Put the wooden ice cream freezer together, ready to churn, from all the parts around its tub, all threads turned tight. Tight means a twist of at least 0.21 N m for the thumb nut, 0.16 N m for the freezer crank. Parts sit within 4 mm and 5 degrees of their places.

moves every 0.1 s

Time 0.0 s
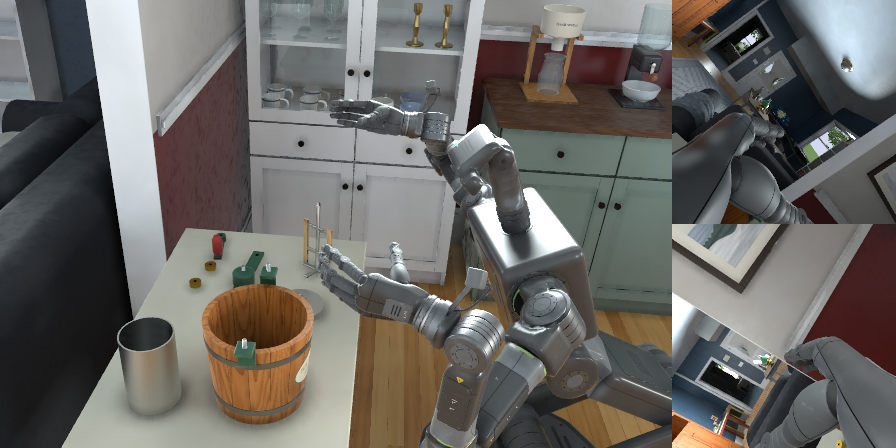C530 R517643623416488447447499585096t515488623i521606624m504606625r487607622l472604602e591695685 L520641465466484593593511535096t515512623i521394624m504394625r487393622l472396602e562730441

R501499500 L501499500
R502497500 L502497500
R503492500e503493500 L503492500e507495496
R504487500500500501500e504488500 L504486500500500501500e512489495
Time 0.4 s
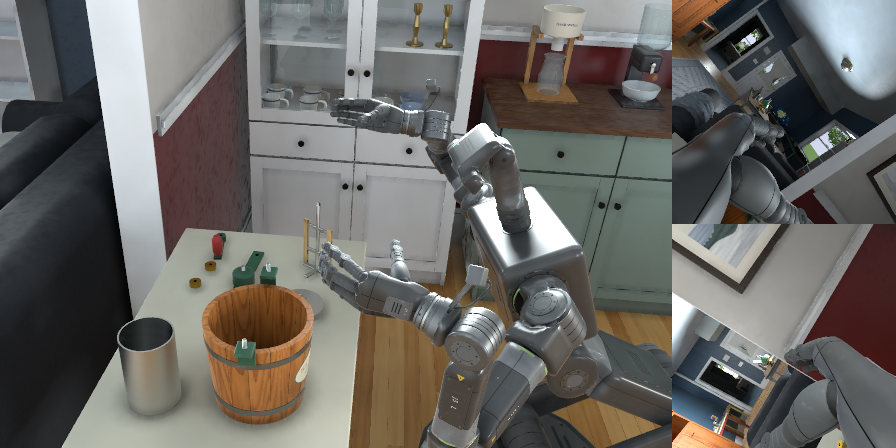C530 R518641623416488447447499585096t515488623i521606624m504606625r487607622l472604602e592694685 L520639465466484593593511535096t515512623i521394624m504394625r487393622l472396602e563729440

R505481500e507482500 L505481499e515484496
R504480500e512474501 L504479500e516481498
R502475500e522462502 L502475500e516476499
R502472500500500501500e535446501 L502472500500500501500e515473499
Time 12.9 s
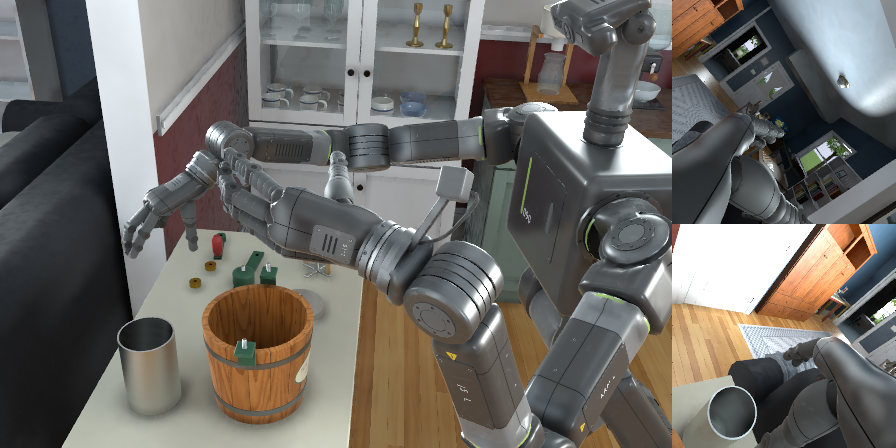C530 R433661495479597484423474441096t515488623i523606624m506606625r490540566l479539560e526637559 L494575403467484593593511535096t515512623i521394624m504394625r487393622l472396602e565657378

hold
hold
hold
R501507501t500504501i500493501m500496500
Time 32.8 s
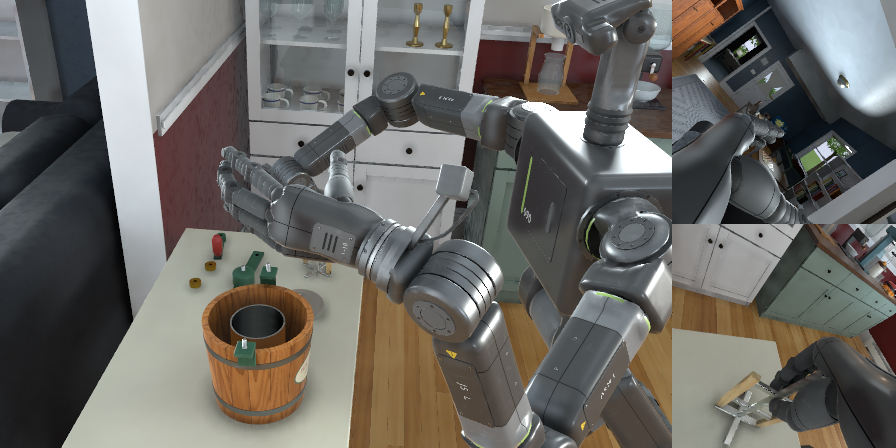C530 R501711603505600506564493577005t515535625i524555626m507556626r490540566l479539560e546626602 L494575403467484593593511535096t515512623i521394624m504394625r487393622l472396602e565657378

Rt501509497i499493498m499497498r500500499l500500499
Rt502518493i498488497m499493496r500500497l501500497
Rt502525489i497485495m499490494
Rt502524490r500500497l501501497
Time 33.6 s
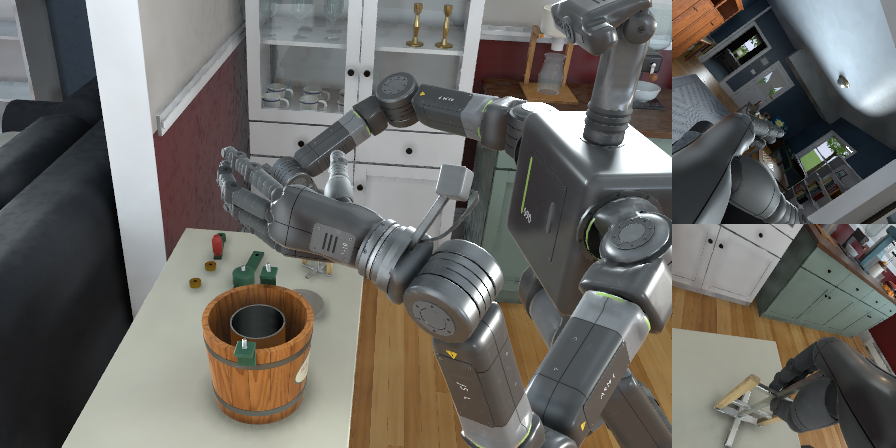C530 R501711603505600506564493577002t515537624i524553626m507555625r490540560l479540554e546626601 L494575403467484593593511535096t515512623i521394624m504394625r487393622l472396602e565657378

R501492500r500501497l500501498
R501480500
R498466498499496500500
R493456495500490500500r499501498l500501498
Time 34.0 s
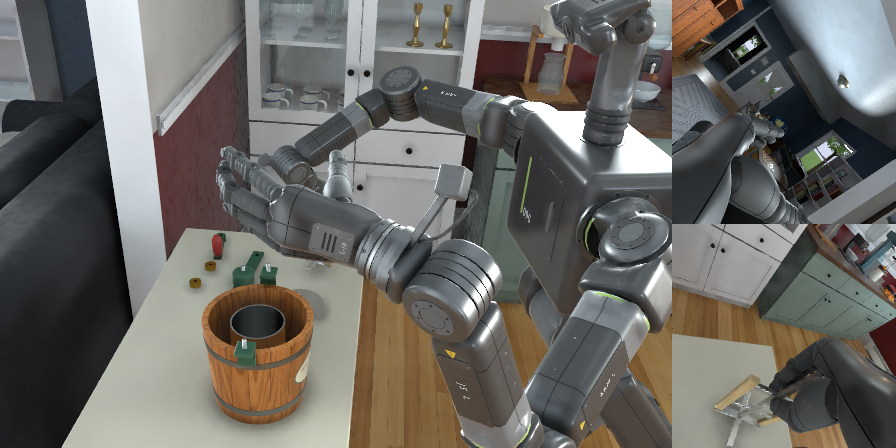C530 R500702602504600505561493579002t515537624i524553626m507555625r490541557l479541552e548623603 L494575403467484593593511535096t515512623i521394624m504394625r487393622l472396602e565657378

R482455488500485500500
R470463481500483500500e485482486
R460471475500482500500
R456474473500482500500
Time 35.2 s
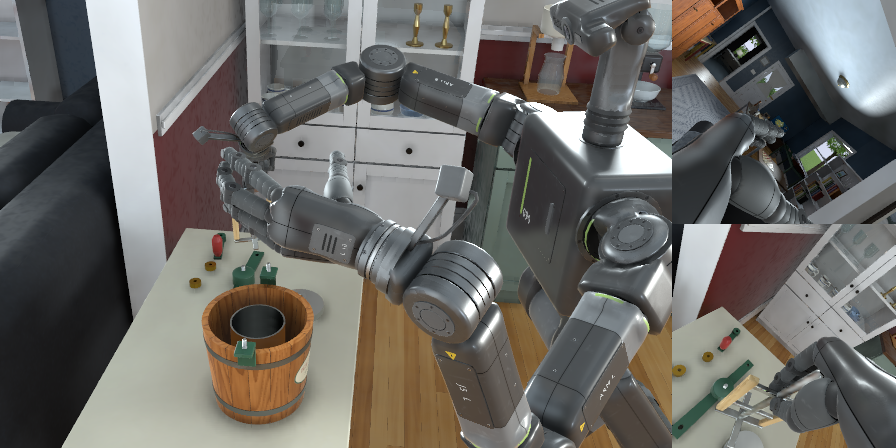C530 R464665564500600507488493599002t515537624i524553626m507555625r490543556l478542551e532605580 L494575403467484593593511535096t515512623i521394624m504394625r487393622l472396602e565657378

R504468453500481501500e498482489
R507468453500482500500e499481488
R507468453500482500500e500480487
R507468453500482500500
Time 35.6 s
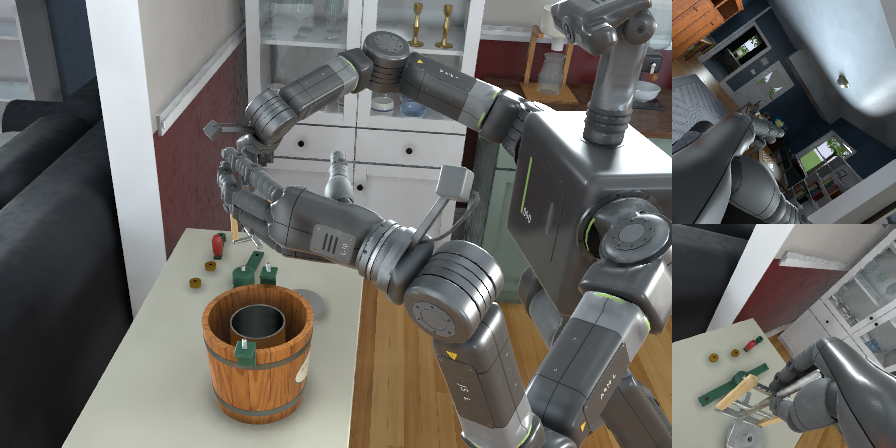C530 R467652545497600507462493592002t516536624i524553626m508555625r490543556l478541551e532597575 L494575403467484593593511535096t515512623i521394624m504394625r487393622l472396602e566657378

R508468452499482500500
R508469453499483500500
R508468454500482500500
R508468453500482500500e500482479
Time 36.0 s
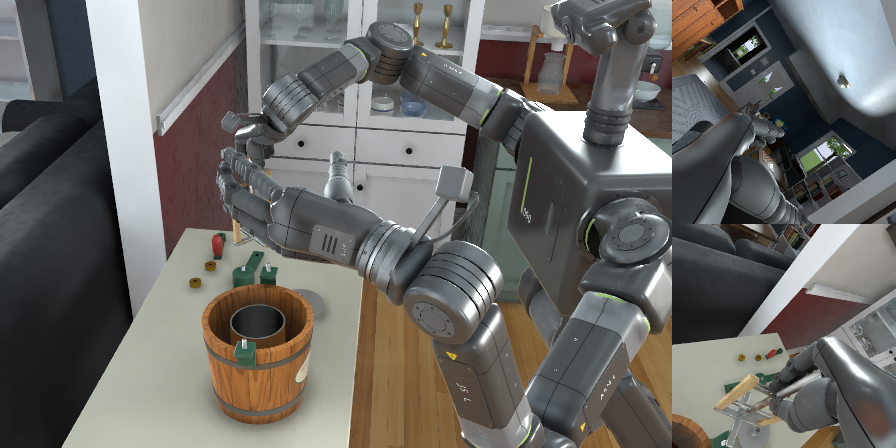C530 R470640525496600506440493580002t516536624i524553626m508555625r490543556l478541551e532591569 L494575403467484593593511535096t515512623i521394624m504394625r487393622l472396602e565657378

R507468453500482500500e501482478
R507468453499482500500e501484477
R507472455499482500500e501487479
R507478458499481500500e501490482
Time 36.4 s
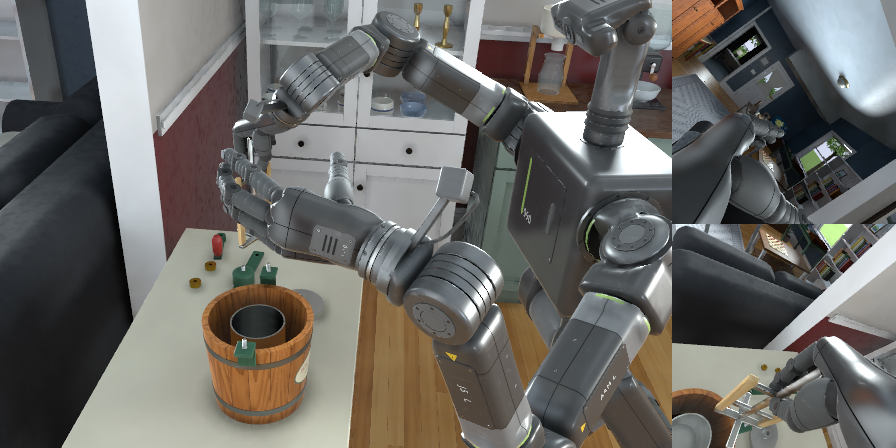C530 R473628506495600504422493562002t516536624i524553626m508555625r490543556l478541551e533584559 L494575402467484593593511535096t515512623i521394624m504394625r487393622l472396602e565657378

R507491464500480500500
R505505471500480500500
R504520480499481501500
R503535488499481501500
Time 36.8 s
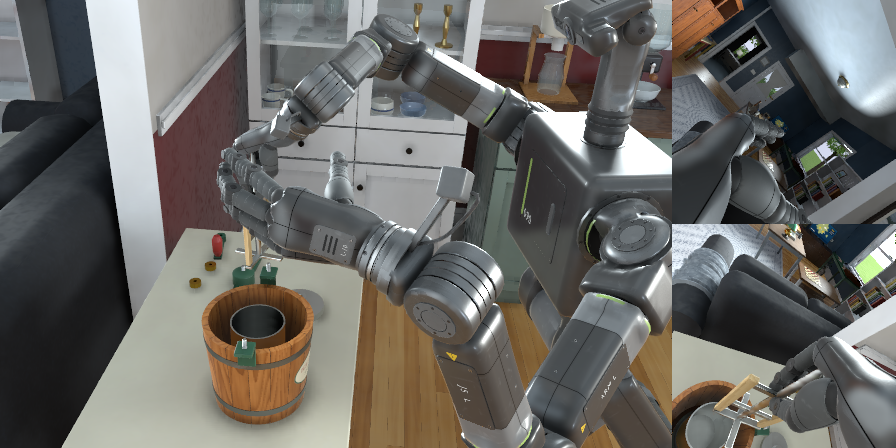C530 R475632494493600503408493538002t516536624i524553626m508555625r490543556l478541551e532585557 L494575402467484593593511535096t515512623i521394624m504394625r487393622l472396602e565657378

R502546495499481500500e494521516
R502553499500481500500
R502549501500484500500
R502543501500486500500
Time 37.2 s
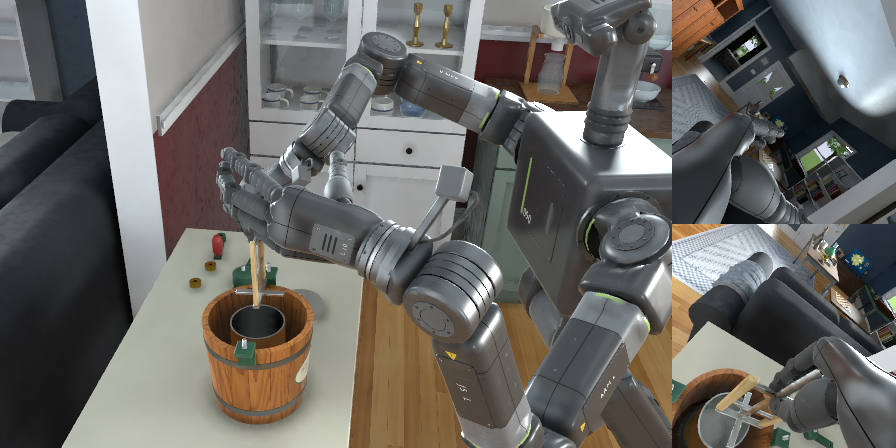C530 R475653493493600502401493514002t516537624i524553626m508555625r490543556l478541551e529594563 L494575403467484593593511535096t515512623i521394624m504394625r487393622l472396602e565657378

R501532501499490500500
R501522501e498511504
R502512501e499504500
hold
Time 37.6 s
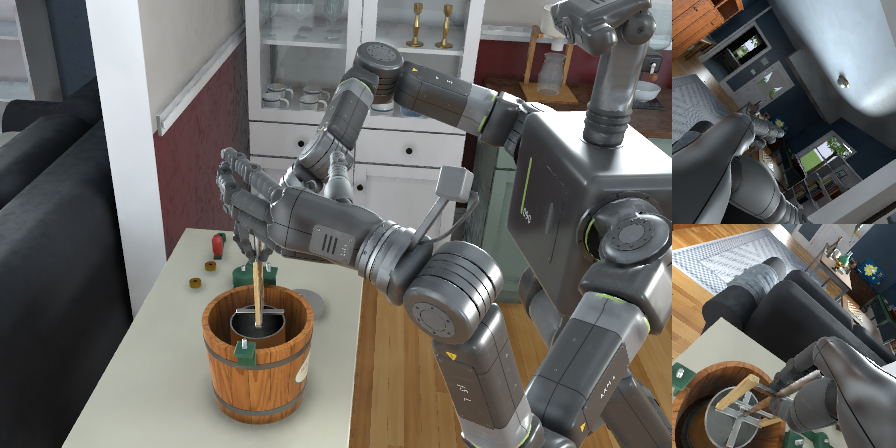C530 R476662493493600500401493508002t516537624i524553626m508555625r490543556l478541551e528600566 L494575403467484593593511535096t515512623i521394624m504394625r487393622l472396602e565657378

R501499501
hold
hold
hold
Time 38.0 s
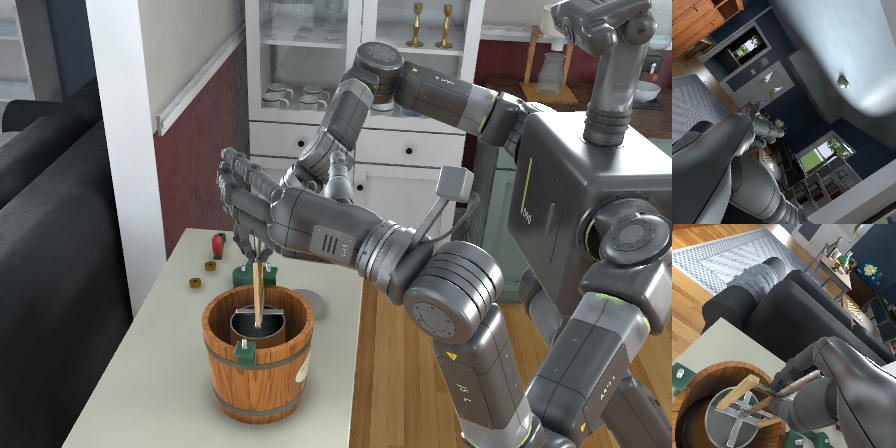C530 R475662493493600500401493508002t516537624i524553626m508555625r490543556l478541551e528600566 L494575403467484593593511535096t515512623i521394624m504394625r487393622l472396602e565657378

hold
R501498502
hold
hold
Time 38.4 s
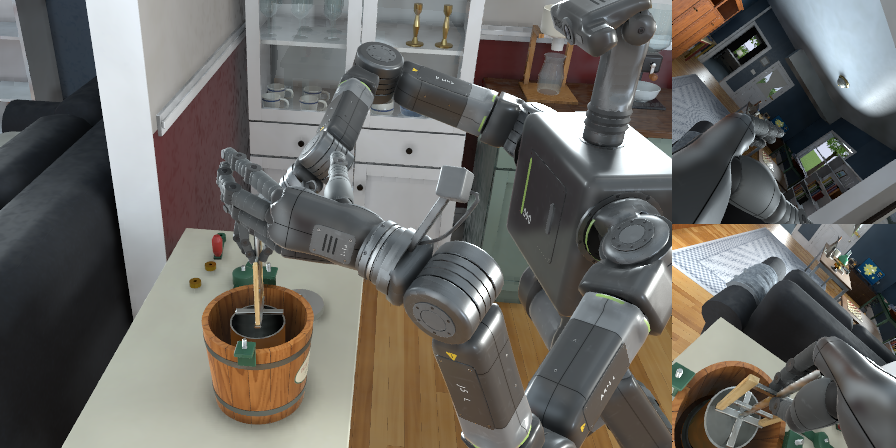C530 R475662493493600500401493508002t516537624i524553626m508555625r490543556l478541551e528600566 L494575403467484593593511535096t515512623i521394624m504394625r487393622l472396602e565657378

hold
R501499501
R501501501
R500503500
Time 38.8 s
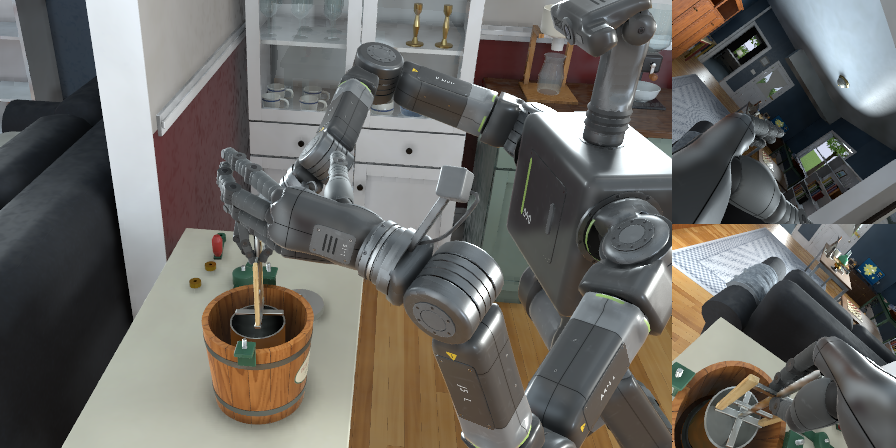C530 R475662493493600500401493508002t516537624i524553626m508555625r490543556l478541551e528600566 L494575403467484593593511535096t515512623i521394624m504394625r487393622l472396602e565657378

R499504500
R499504500t505525489
R499504500
R500505500
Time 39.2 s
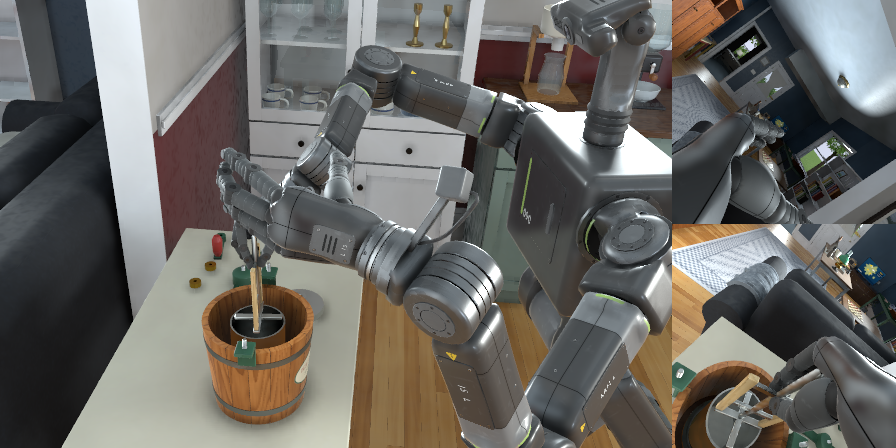C530 R474665493493600500401493508002t516537624i525553626m508555625r490543556l478541551e528601565 L494575403467484593593511535096t515512623i521394624m504394625r487393622l472396602e565657378

R501505501
R501506501
R501507502
R501505502
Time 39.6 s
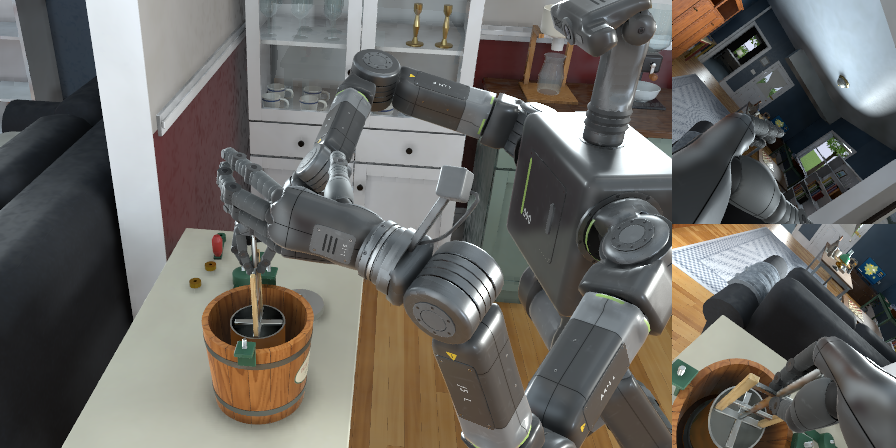C530 R474668493493600500401493508002t516537624i525553626m508555625r490543556l478541551e527603565 L494575403467484593593511535096t515512623i521394624m504394625r487393622l472396602e565657378

hold
R501499501
hold
hold
R501504501
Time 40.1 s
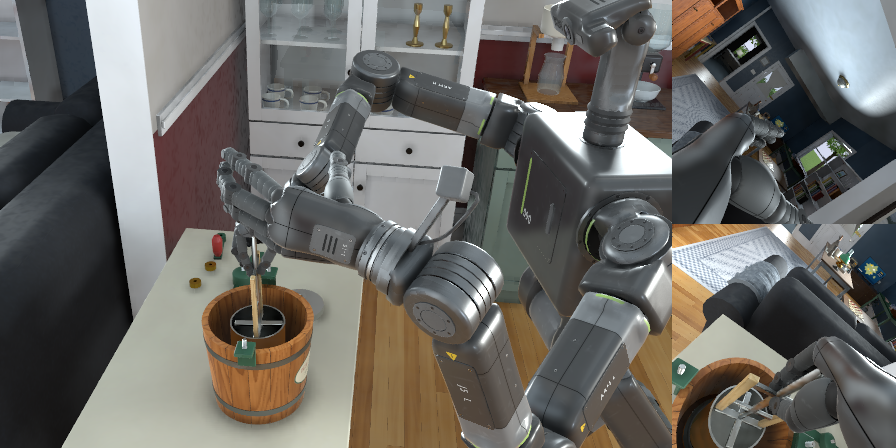C530 R474668493493600500401493508002t516537624i525553626m508555625r490543556l478541551e527604565 L494575403467484593593511535096t515512623i521394624m504394625r487393622l472396602e565657378

R502511502499500501500
R502517502
R502519502499500501500e498509499
R502525502499500502500e498511500
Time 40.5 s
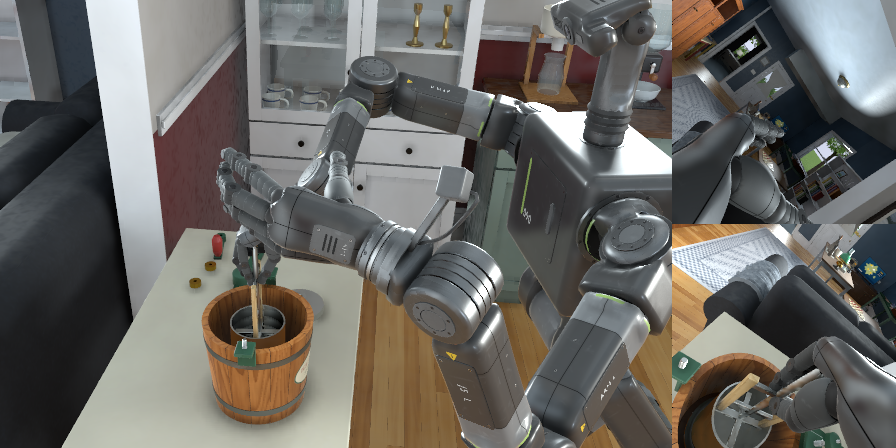C530 R475675493492600499401493508002t516537624i525553626m508555625r490543556l478541551e526607565 L494575403467484593593511535096t515512623i521394624m504394625r487393622l472396602e565657378

R502530502498500502500
R502534502
R501535502
R501534502e497520494
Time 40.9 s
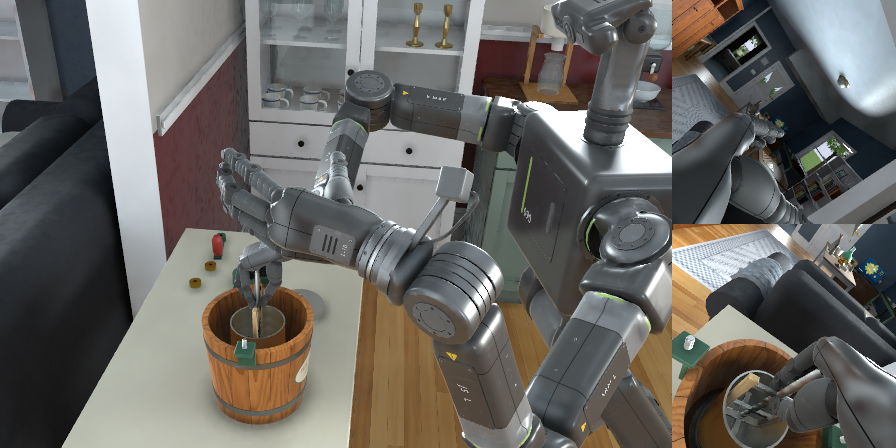C530 R475689493491600498401491508002t516537624i525553626m508555625r490543556l478541551e525615564 L494575403467484593593511535096t515512623i521394624m504394625r487393622l472396602e566657378

R501534502e498519495
R501530502e498518494
R502526501e499516495
R501518501
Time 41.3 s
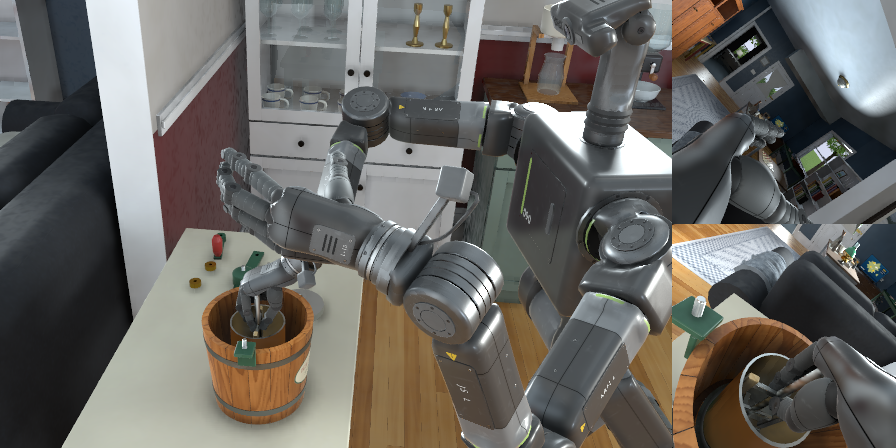C530 R475702493491600498401491508002t516537624i525553626m508555625r490543556l478541551e525623562 L494575403467484593593511535096t515512623i521394624m504394625r487393622l472396602e565657378

R501512501
R501505501
hold
hold
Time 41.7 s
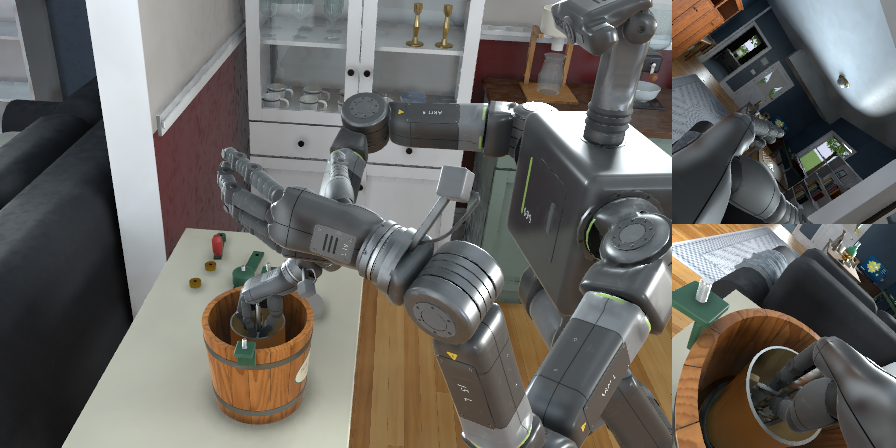C530 R475705493491600498401491508002t516537624i525553626m508555625r490543556l478541551e525625562 L494575403467484593593511535096t515512623i521394624m504394625r487393622l472396602e566657378

R501500501
hold
Rt502513496i498493497m499494497
Rt500499500i500499500m500499500
Ri500501500m500501500
Rt500499500i500502500m500502500
Rt500499500i500502500m500502500
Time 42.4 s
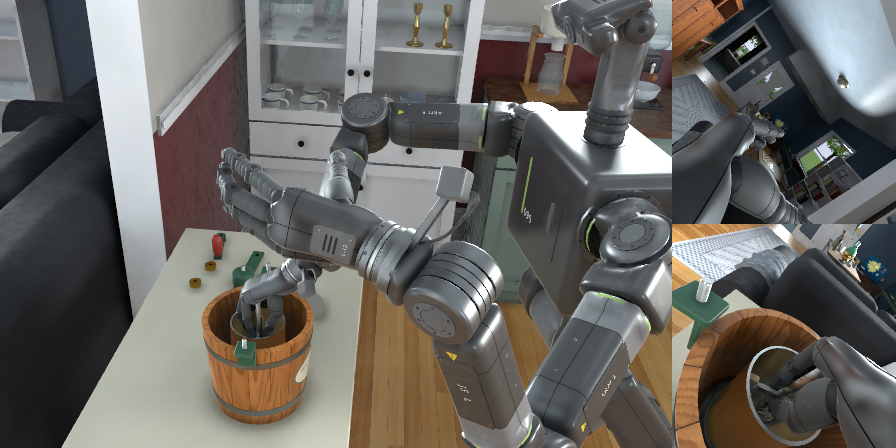C530 R475705493491600498401491508006t516534624i525555626m508557625r490543556l478541551e525625562 L494575403467484593593511535096t515512623i521394624m504394625r487393622l472396602e565657378

Rt500498500i500503500m500503500
Rt500494500i499508500m500505500r500498503l500500502
Rt499496500i499507499m499504500r500499503l500499503
Rt499499500i499504499r500498506l501498506
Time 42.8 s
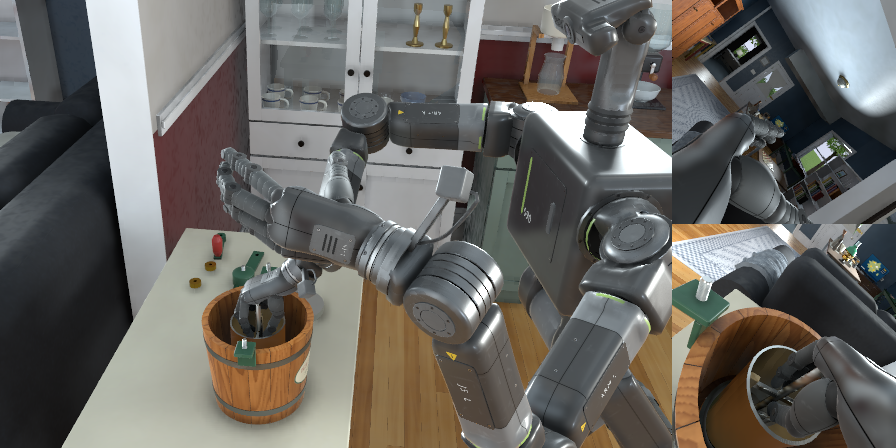C530 R475705493491600498401491508016t516530624i524562626m508561625r490542558l478541553e525625562 L494575403467484593593511535096t515512623i521394624m504394625r487393622l472396602e565657378

Rm499501500r500499504l500499503
Rr500500504
Rr500500502l500500502
Rr500500502
Rr500500502
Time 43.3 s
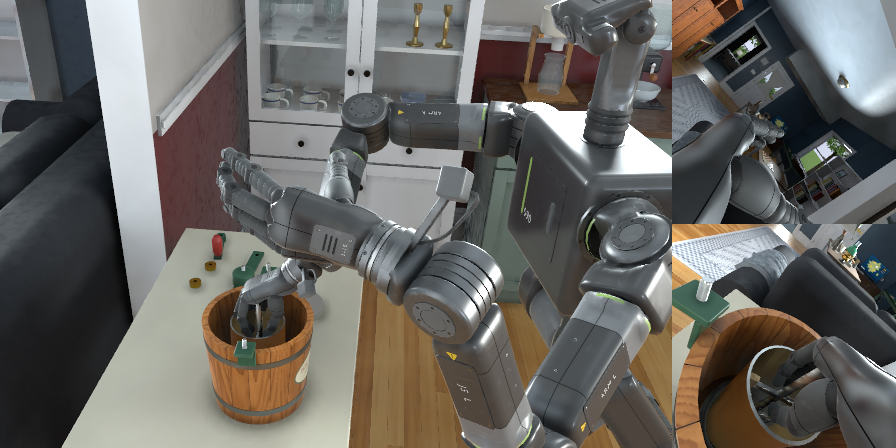C530 R475705493491600498401491508016t515531624i524563625m507562625r490541565l478540558e525625562 L494575403467484593593511535096t515512623i521394624m504394625r487393622l472396602e565657378

Rr500500502l501500502
R501498501r500499501
R501494501r500499501
R501488501
R501480501l500499500
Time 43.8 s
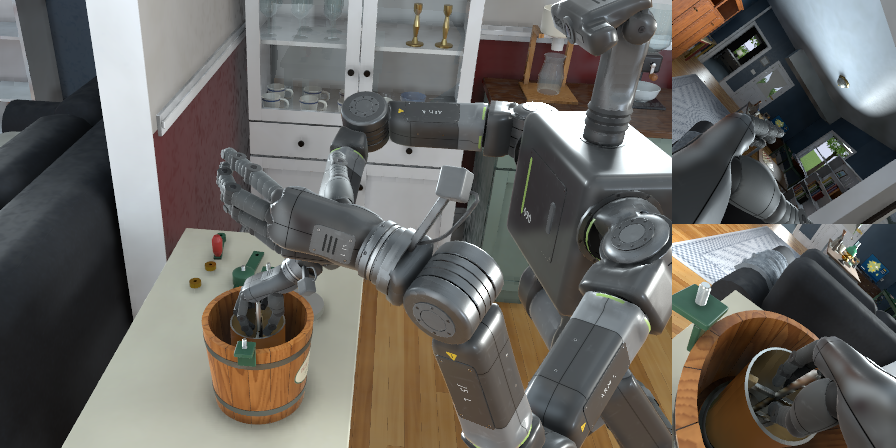C530 R475703493491600498401491508016t515531624i524563625m507562625r490540566l479540559e525624562 L494575403467484593593511535096t515512623i521394624m504394625r487393622l472396602e566657378

R501474501
R501467501e501479504
R501460501e502475505
R501460501e502475503
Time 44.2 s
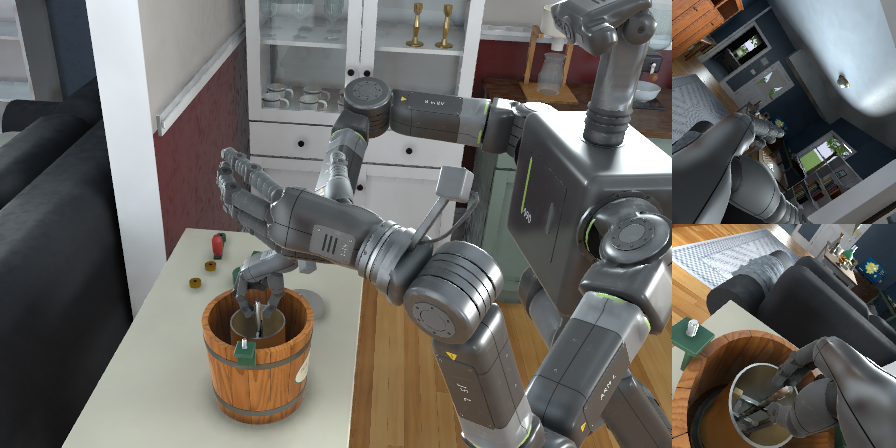C530 R475691493491600498401491508016t515531624i524563625m507562625r490540566l479539559e525616564 L494575403467484593593511535096t515512623i521394624m504394625r487393622l472396602e565657378

R501468501
R501480501
R500489501
hold
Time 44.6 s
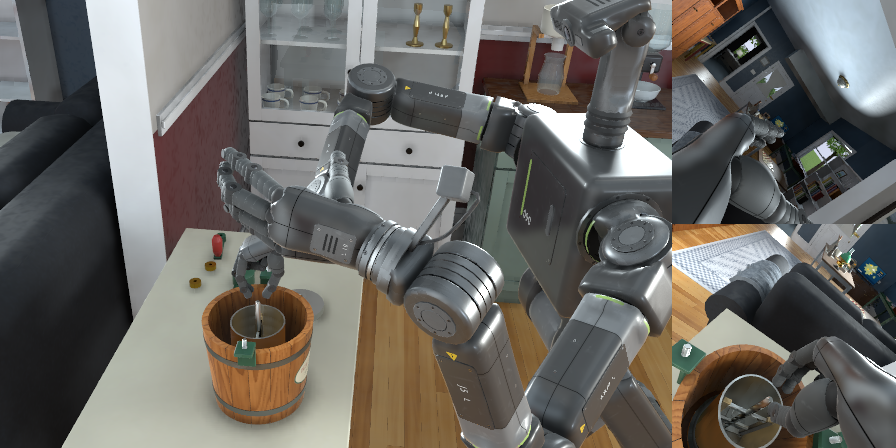C530 R475682493491600498401491508016t515531624i524563625m507562625r490540566l479539559e526611565 L494575403467484593593511535096t515512623i521394624m504394625r487393622l472396602e565657378

hold
hold
R501487501t500497500i500503500m500503500
R502474502t500492500i500508500m500509500
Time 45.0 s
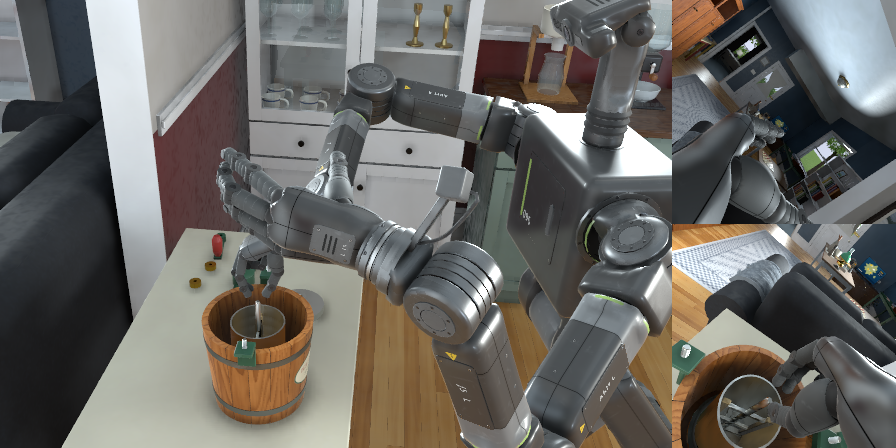C530 R475680493491600498401491508018t515530624i524563625m507563625r490540566l479539559e526610566 L494575403467484593593511535096t515512623i521394624m504394625r487393622l472396602e565657378

R504466510498504500500t500487500i500513500m500514500
R508469520495508500500t500486500i500514500m500514500e510484520
R512485537494511500500t500490500e514492532
R516504548494511500500e518505542
